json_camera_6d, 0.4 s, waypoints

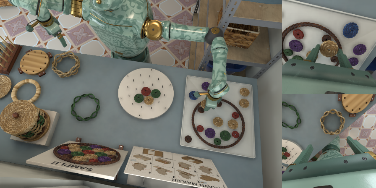R -441 -291 1072, 1 41 91, -75 -60 28, 110. L 363 55 1127, 3 40 91, 22 -90 39, 57. Base. Camera 1140, -1 -40 -92
{"right": {"position": [-0.441, -0.291, 1.072], "rotation": [-0.659, 0.691, -0.298, -0.752, -0.599, 0.276], "gripper": 0.110}, "left": {"position": [0.363, 0.055, 1.127], "rotation": [-0.976, -0.189, 0.110, 0.217, -0.895, 0.389], "gripper": 0.057}, "base": [0.000, 0.000, 0.000]}

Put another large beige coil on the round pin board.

{"right": {"position": [-0.441, -0.291, 1.072], "rotation": [-0.659, 0.690, -0.298, -0.752, -0.598, 0.277], "gripper": 0.110}, "left": {"position": [0.215, 0.024, 1.143], "rotation": [-0.925, -0.342, 0.164, 0.379, -0.850, 0.366], "gripper": 0.049}, "base": [0.000, 0.000, 0.000]}
